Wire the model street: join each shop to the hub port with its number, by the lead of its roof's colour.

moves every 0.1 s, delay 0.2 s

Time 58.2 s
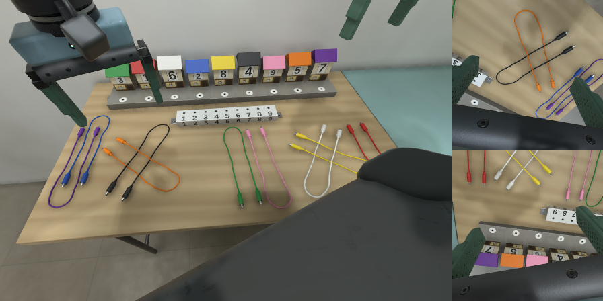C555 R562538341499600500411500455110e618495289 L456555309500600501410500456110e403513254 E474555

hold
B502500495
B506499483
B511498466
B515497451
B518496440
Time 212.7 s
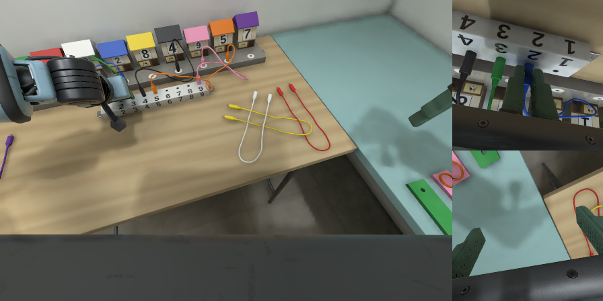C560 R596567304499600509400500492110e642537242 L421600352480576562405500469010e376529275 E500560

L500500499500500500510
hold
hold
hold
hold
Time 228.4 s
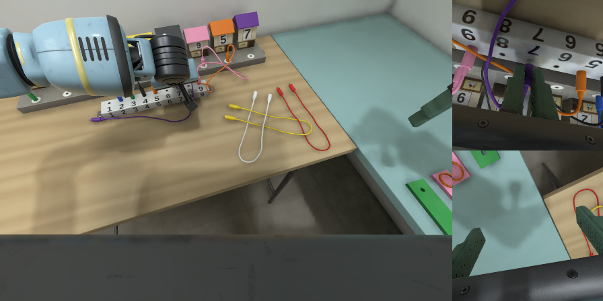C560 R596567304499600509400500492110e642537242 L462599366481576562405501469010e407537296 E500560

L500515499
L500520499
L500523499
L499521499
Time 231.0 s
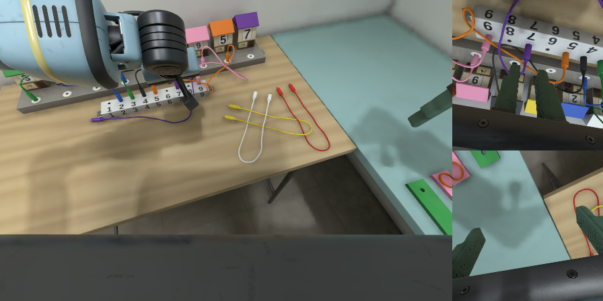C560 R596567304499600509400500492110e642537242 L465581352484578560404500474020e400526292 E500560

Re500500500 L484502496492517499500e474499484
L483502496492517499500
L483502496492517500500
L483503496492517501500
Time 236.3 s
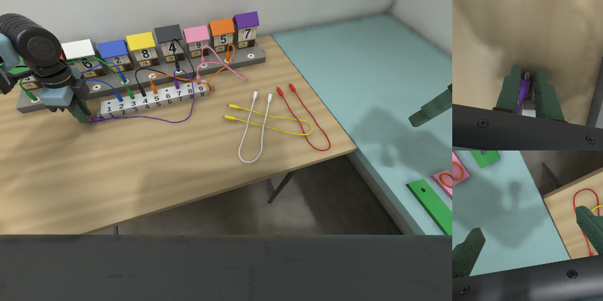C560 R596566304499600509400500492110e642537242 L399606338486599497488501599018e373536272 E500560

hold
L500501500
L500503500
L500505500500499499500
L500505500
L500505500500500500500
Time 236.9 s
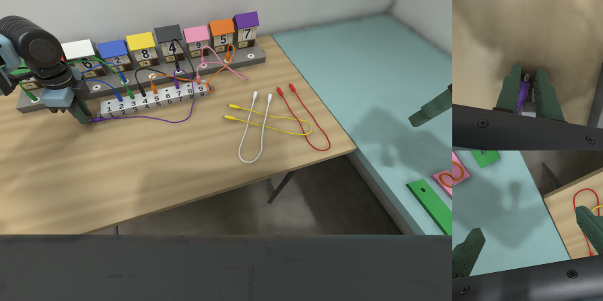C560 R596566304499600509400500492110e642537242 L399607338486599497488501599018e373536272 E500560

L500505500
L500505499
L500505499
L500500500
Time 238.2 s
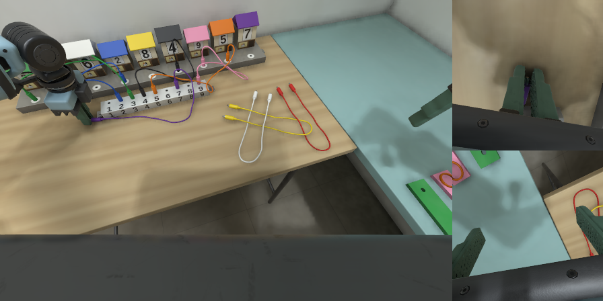C560 R596566304499600509400500492110e642537242 L399609338487599497488501599004e373537272 E500560

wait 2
L500496500
L500492499
L501492493
L502494487
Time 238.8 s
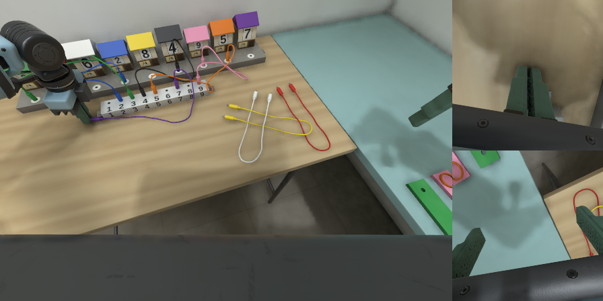C560 R596566304499600509400500492110e642537242 L399607337486599498488501599004e373537272 E500560

L502497483
L502500481
L502505484
L501508489
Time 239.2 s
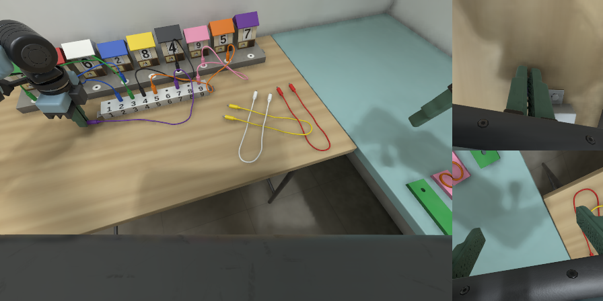C560 R596566304499600509400500492110e642537242 L400606331486599498488500599004e369536267 E500560

L501507495
hold
L500500500
hold
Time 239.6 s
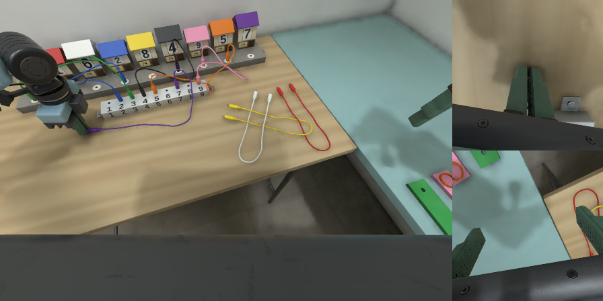C560 R596566304499600509400500492110e642537242 L401608328486599498487501599004e368537266 E500560

L500500500
hold
L500500500500500500516
hold
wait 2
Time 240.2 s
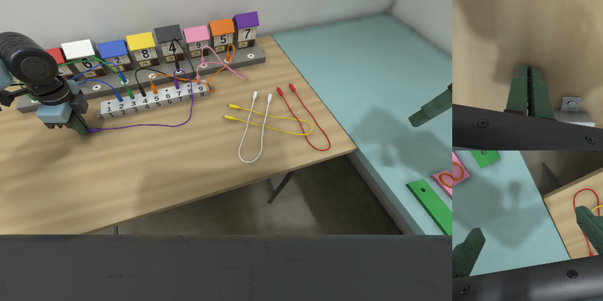C560 R596566304499600509400500492110e642537242 L400608328486599498487501599014e368537265 E500560

hold
hold
L503489500
L507477500
L515473501e504487505
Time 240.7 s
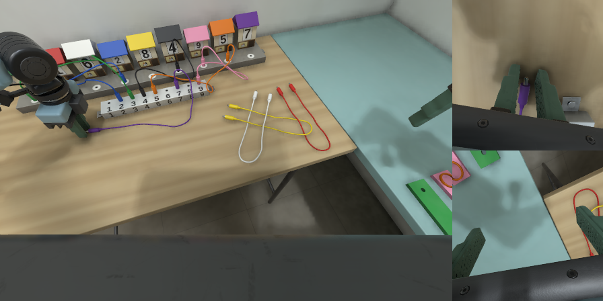C560 R596566304499600509400500492110e642537242 L401607328487599498487501599020e368537265 E500560

L521475501
L522479501500501500500
L517484501
L509491501
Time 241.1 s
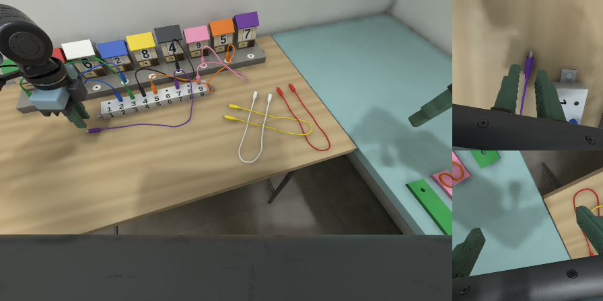C560 R596567304499600509400500492110e642537242 L408596328486599498488500599020e370532268 E500560

L503498500
hold
hold
L496508501500498500504
L493517501501496500500
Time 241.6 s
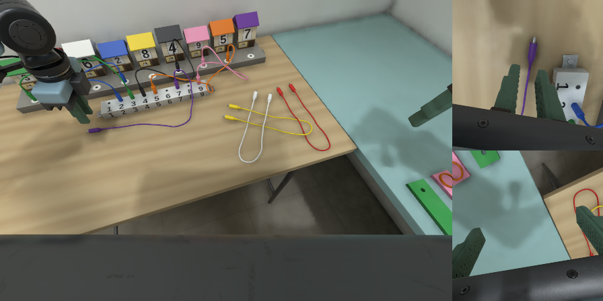C560 R596567304499600509400500492110e642537242 L411594328487599498488501599020e371531269 E500560

L491523501501496500500
L491524501500496500500
L492522500500497501500
L494518500500498501500
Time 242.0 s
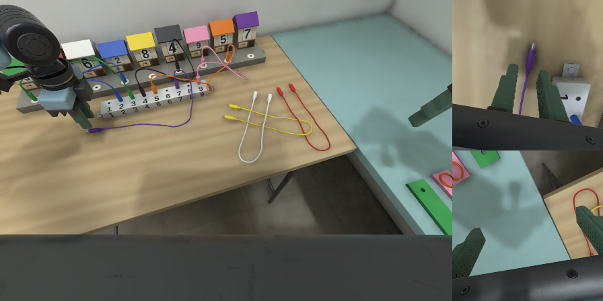C560 R596567304499600509400500492110e642537242 L408601329487599498483500599024e370535269 E500560

L496514500500499500500
L498511500
hold
L500501500
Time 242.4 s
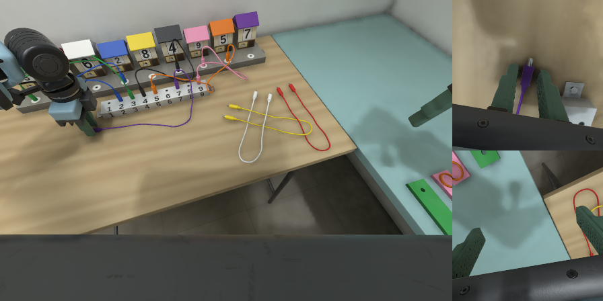C560 R596567304499600509400500492110e642537242 L406609329486599497481500598024e370538269 E500560

hold
hold
L500501500500500500476
hold
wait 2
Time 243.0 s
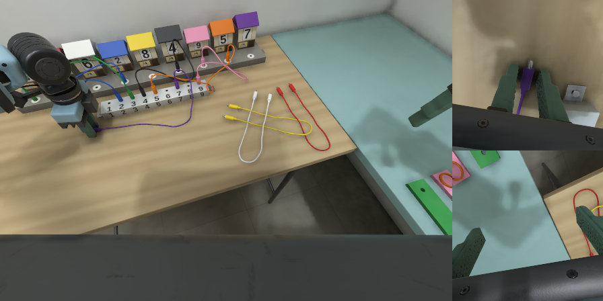C560 R596567304499600509400500492110e642537242 L406609329486599498481500598016e370538269 E500560

hold
L500501499
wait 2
L501492498499498500500e500493500
L502484497499497500500
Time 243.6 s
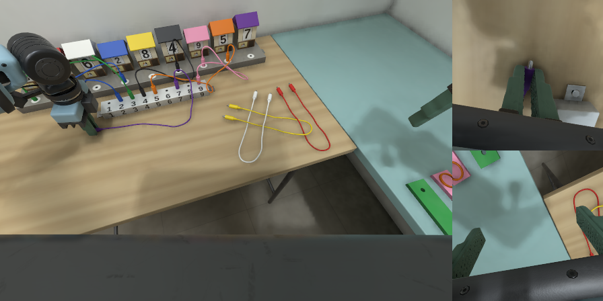C560 R596567304499600509400500492110e642537242 L406609329486599498481500598010e370538269 E500560

L504485495500493500500
L506493492500490500500
L507497491500489500500
L507499490500488500500
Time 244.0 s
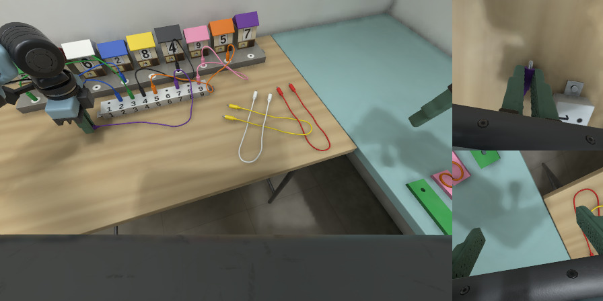C560 R596566304499600509400500492110e642537242 L407604326487599496471500596010e370535268 E500560

L507500490500488500500
L508500490499488500500
L507500490499488500500
L507500490500488500500
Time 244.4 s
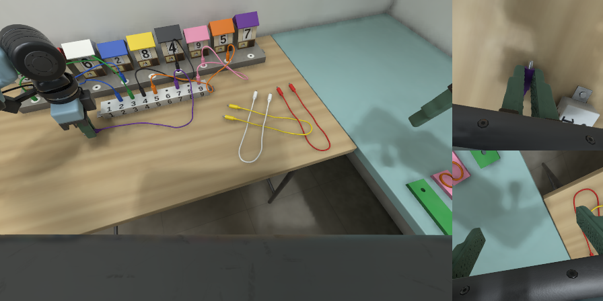C560 R596566304499600509400500492110e642537242 L411604322488599493454500589010e369536267 E500560

L507503491500489500500
L506507492500491500500
L504511495500494500500
L501512498e501502501
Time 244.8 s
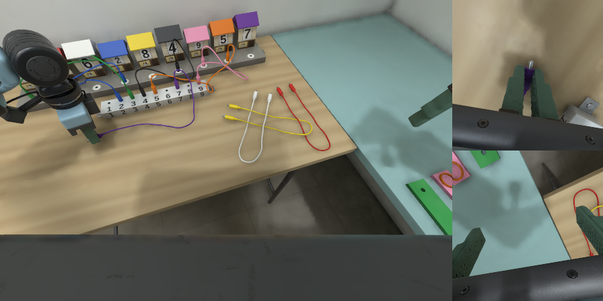C560 R596566304499600509400500492110e642537242 L414605318489599491440500580010e369537267 E500560

L500508500e501500501
Le500500500
L500501500
hold
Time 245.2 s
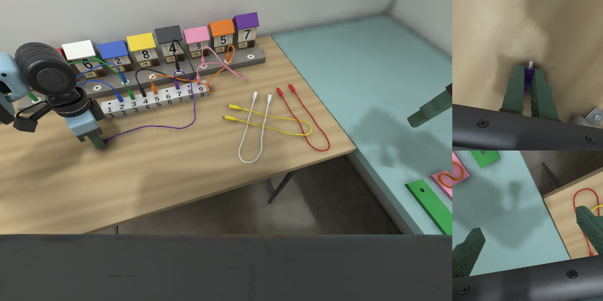C560 R596567304499600509400500492110e642538242 L414609318489599491439501579010e369538267 E500560

L500499500500500500510
hold
L500500500
hold
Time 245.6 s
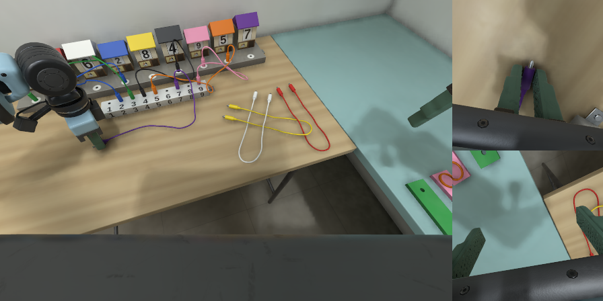C560 R596567304499600509400500492110e642537242 L414609318489599491439501579020e369538267 E500560

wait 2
L500485500
L500469500501499500500
L498457499501496500500
Re500500501 L496454496501492499500e494482490
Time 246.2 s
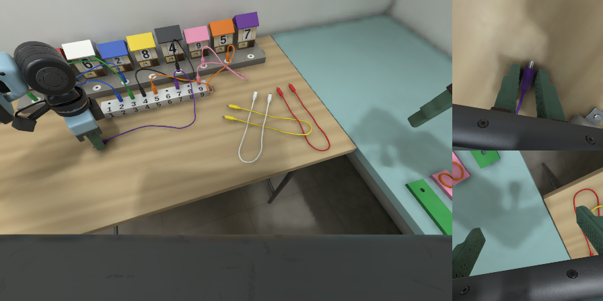C560 R596567304499600509400500492110e642537241 L414605318489599491438500579020e369536266 E500560

L494462494502488497500
L493474491503484497500
L492480491504482497500
L491482491504482497500
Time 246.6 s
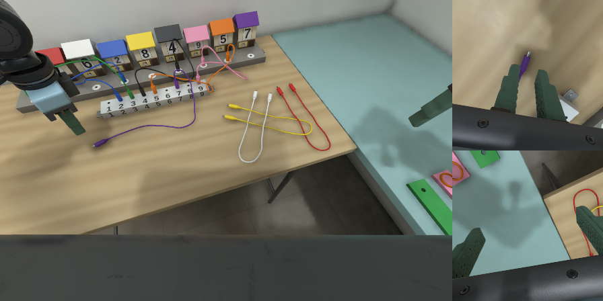C560 R596566304499600509400500492110e642537241 L412587315493600493428500569020e365530260 E500560

L491482492504483497500
L491483492504483498500
L491482492504483498500
L491482491504483498500
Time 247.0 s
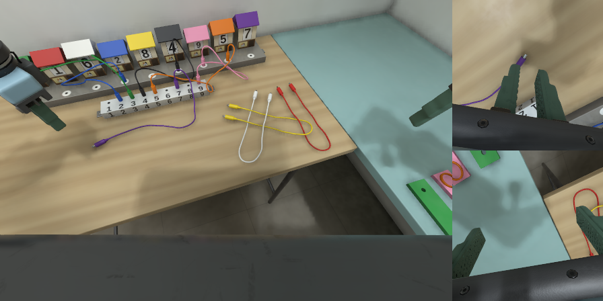C560 R596566304499600509400500492110e642537241 L408579311499600498412500547020e360529252 E500560

L490483491504482498500
L490483492504483499500
L492485493504485500500
L494488495503489500500
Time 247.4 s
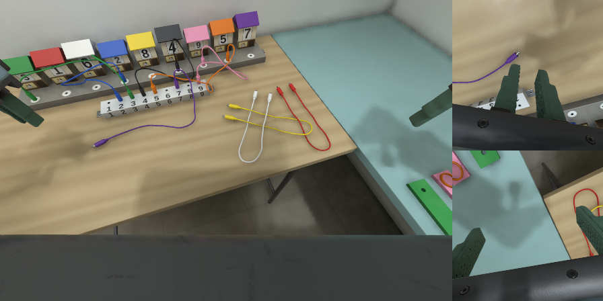C560 R596566304499600509400500492110e642537241 L404571308501600505402500522020e357529244 E500560

L496493498502494500500
hold
L500500500
hold
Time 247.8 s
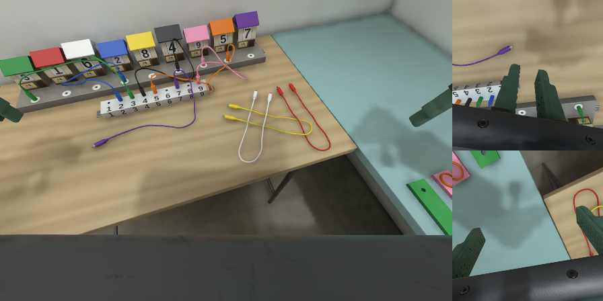C560 R596566304499600509400500492110e642537241 L401567306501600509400500508020e356530241 E500560

hold
B500504504
B500510512
B500516521
B501522529
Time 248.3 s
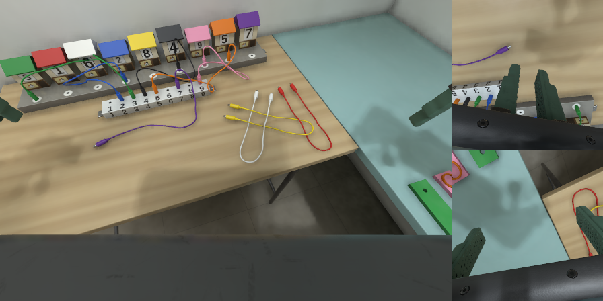C560 R596566304499600509400499492110e641537242 L401566306500600509400499509020e356530241 E500560

B501528535
B500531539
B500533541
B500534542
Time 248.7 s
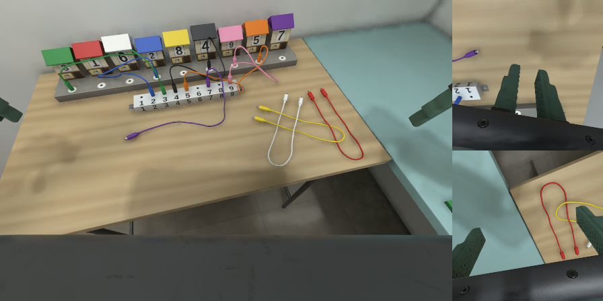C560 R596566304499600509400500492110e642537241 L401567306500600509400500509020e356529240 E500560

B500533542
B500531540
B500528535
B500523528
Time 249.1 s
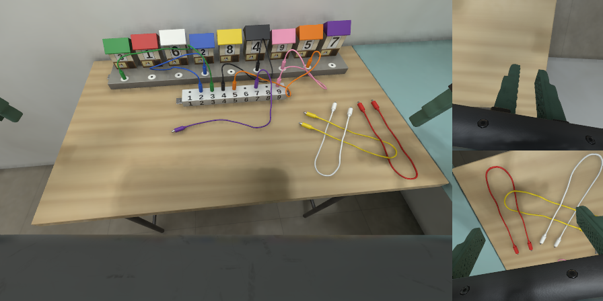C560 R596566304499600509400500492110e644537239 L402567306501600509400500509020e359530243 E500560

B500516521
B500510513
hold
hold
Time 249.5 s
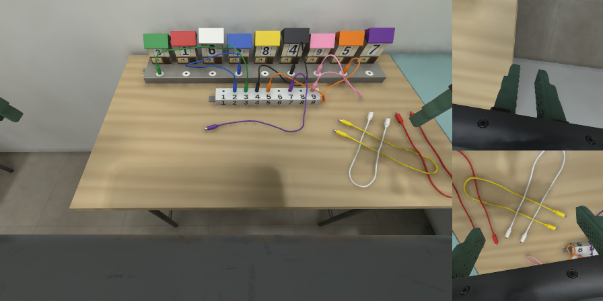C560 R596566304499600509400500492110e642537241 L402567306501600509400500509020e357530241 E500560

R499501501499501500460 B500500500
R490503504497505500460
R479505507494509499460
R473507509491513499460
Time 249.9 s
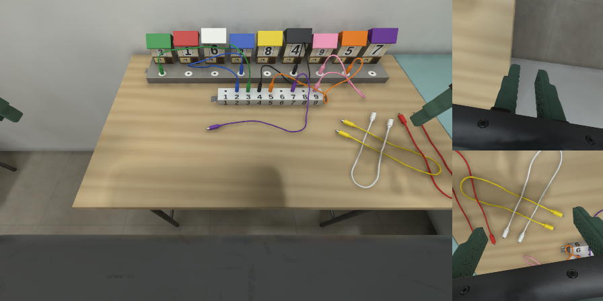C560 R594567305499600507400500495088e641537244 L401567306500600509400500509020e356530241 E500560

R470508511490515501460
R468508511490515502460e481498535
R468508511490514502500e482491530
R468507511490515502500e482490527
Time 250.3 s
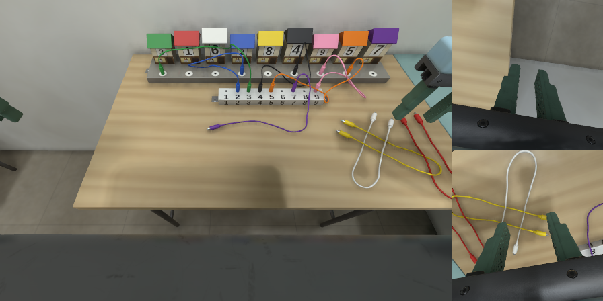C560 R581570309498600492401500516031e634538260 L401567306500600509400500509020e356529241 E500560

R467508511491515503500e480497527
R467508511491515503500e480503525
R467508512491515504500e480505523
R467508512491515505500
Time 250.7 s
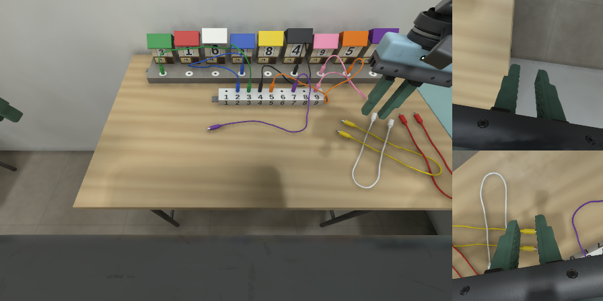C560 R567573314492597479407500538020e625537272 L401567306500600509400500509020e356530241 E500560

R467508512492515505500
R467507512492514505500
R467507512492514506500
R466507513493515507500
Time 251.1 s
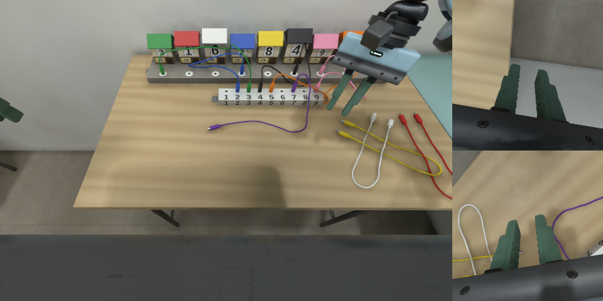C560 R552577319479593469418500557020e616540280 L401567306500600509400500509020e356530241 E500560

R466507514493515507500
R466507514494515507500e485508510
R466507513494515508500
R466507513494515508500
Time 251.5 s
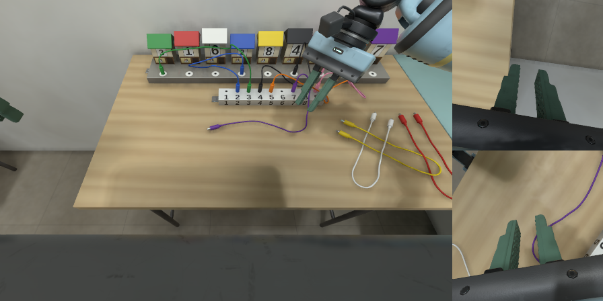C560 R536580325460585466435500576020e609544286 L401567306500600509400500509020e356530241 E500560

R466507514495515508500
R466507515495515509500
R467507515496515509500
R468511513497515509500
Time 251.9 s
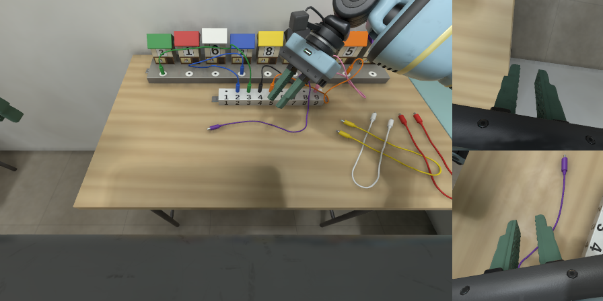C560 R522583331444577469451500587020e603550289 L401567306500600509400500509020e356530241 E500560

R471516511497515509500
R478522507497513508500
R486524503498510507500
R493515500
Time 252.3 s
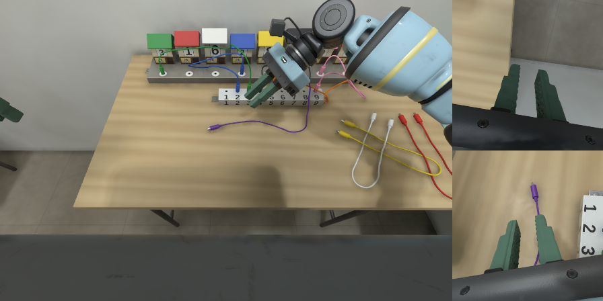C560 R510589335429567478471500596020e600558289 L401567306500600509400500509020e356530241 E500560

R498505500500502501500
hold
hold
R491502498501499500504
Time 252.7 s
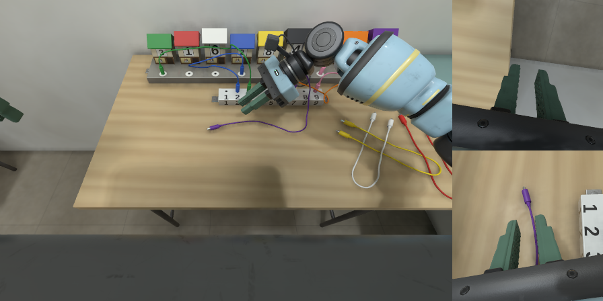C560 R508593335426564481476500597020e600561287 L401567306500600509400500509020e356530241 E500560

R481504495501497500500
R474506493500496500500
R472507493500496500500
R471509492500496500500
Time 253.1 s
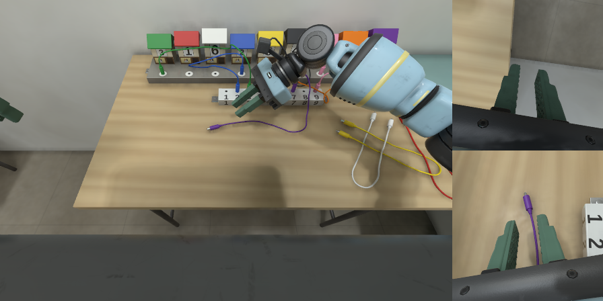C560 R501595334426564479473500596024e596562289 L401567306500600509400500509020e356530241 E500560

R473512493500496500500
R483517495500497500500e486505504
R492520498
R497517499
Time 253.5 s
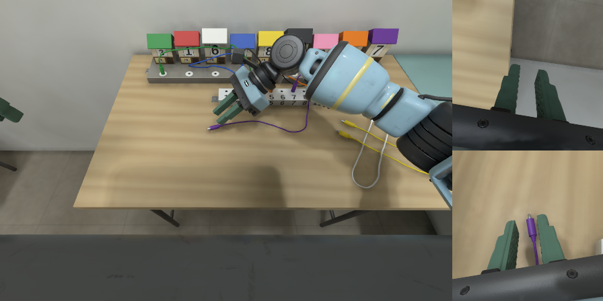C560 R490600331428564475467500594024e587565292 L401567306500600509400500509020e356530241 E500560

R498514499
R499508499
hold
hold
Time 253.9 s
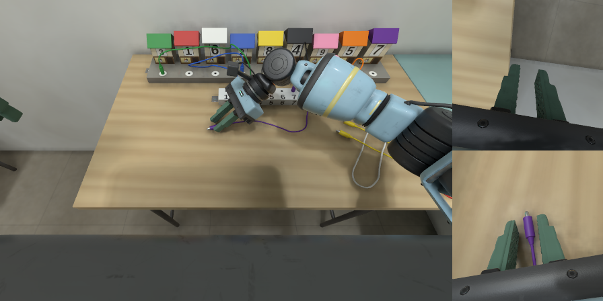C560 R489606330428564475467500594024e586567291 L401567306500600509400500509020e356530241 E500560

hold
R500501501
R500503501
R500504500
R500505500
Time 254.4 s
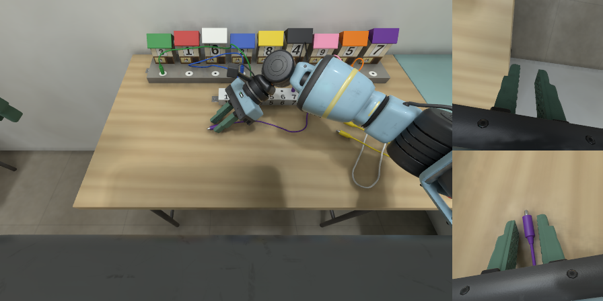C560 R489607330428564475467500594024e586568291 L401567306500600509400500509020e356530241 E500560

R500500500
hold
hold
hold
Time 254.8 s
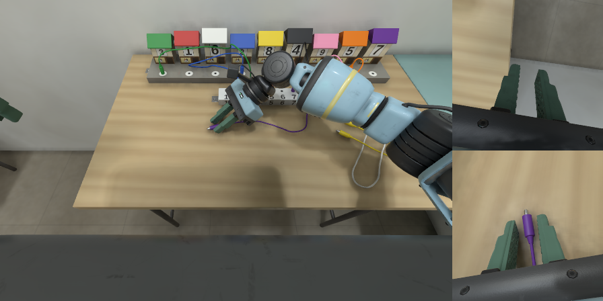C560 R489607330427564475467500594024e586568291 L401567306500600509400500509020e356530241 E500560

hold
hold
R500500500500500500476
hold
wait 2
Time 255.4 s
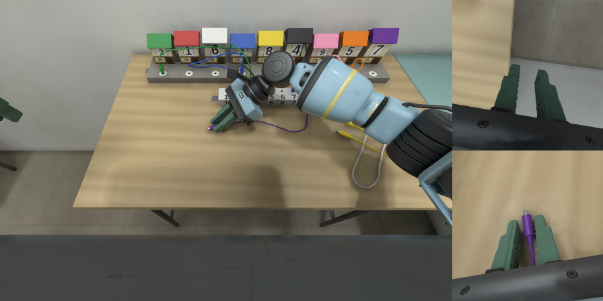C560 R489607330428564475467500594010e586568291 L401567306500600509400500509020e356530241 E500560

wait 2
R500486500500500499500
R503472501500499498500
R515466505501496495500
R527469508503493492500
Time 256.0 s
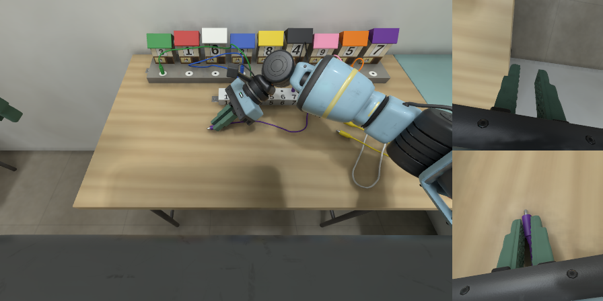C560 R489602331428565475467500594010e586565292 L401567306500600509400500509020e356529241 E500560

R536477511504490490500
R541487512505489488500
R542492512506489487500e504476504
R542493513507489488500e505475503
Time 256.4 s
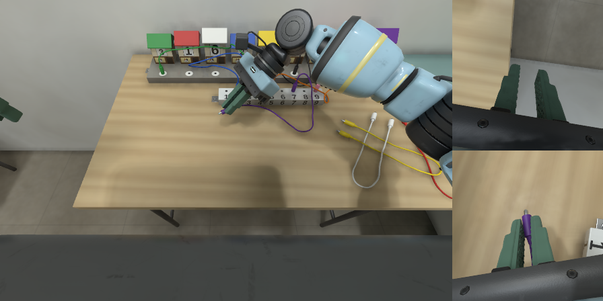C560 R502591334440575471456500590010e589554294 L401567306500600509400500509020e356530241 E500560

R542494513507489488500e504479502
R542494514508489488500
R542494514508489489500
R542493514508489489500
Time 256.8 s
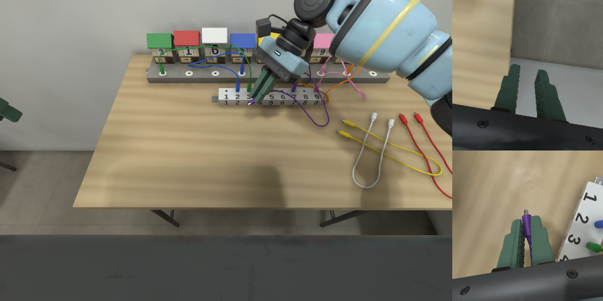C560 R523588341463588472440500580010e591545295 L401566306500600509400500509020e356529241 E500560

R542493514509489489500
R541493514510488489500
R541494515510488490500
R541495515510489491500e514487493
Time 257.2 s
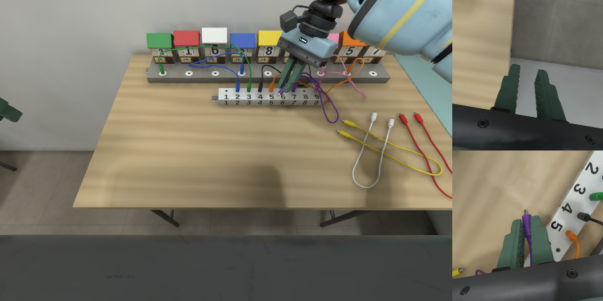C560 R539585346479596479429500571010e594539294 L401566306500600509400500509020e356529241 E500560

R541496515511489491500
R541496516511489492500
R541498516511489492500
R541498516512489492500
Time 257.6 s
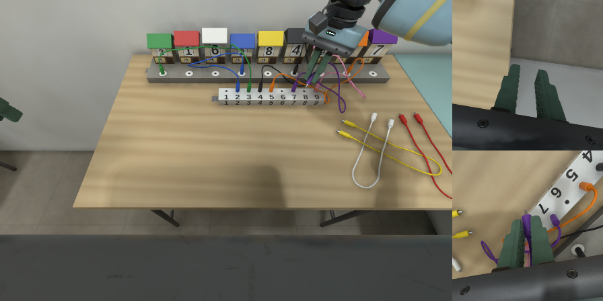C560 R557583353495600493418500557010e601535291 L401567306500600509400500509020e356530241 E500560

R540498516513489493500
R540498516513489494500e521496487
R540498516512489494500
R539497517513489495500
